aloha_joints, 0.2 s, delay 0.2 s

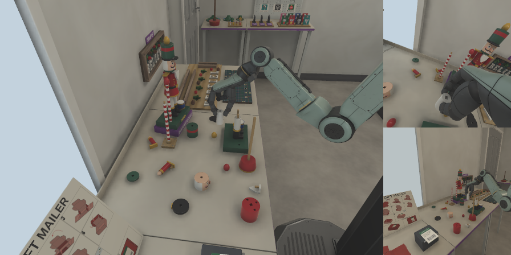R joints 30 12 112 21 -90 -10, 581 -170 196, 4 20 -98, 99 -17 1, 19, tips 20 36 148, 31 75 150, 8 74 149, -14 51 68. Torso joints 732. Base. Camera 514 651 739, 18 -77 -61, -98 -20 -3
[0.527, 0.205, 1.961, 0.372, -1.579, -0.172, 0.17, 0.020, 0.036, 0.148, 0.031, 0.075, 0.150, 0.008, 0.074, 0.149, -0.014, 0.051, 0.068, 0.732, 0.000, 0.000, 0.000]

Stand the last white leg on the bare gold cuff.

[0.714, 0.265, 1.951, 0.481, -1.705, -0.313, 0.04, 0.022, 0.052, 0.144, 0.029, 0.064, 0.147, 0.008, 0.069, 0.148, -0.014, 0.051, 0.068, 0.732, 0.000, 0.000, 0.000]
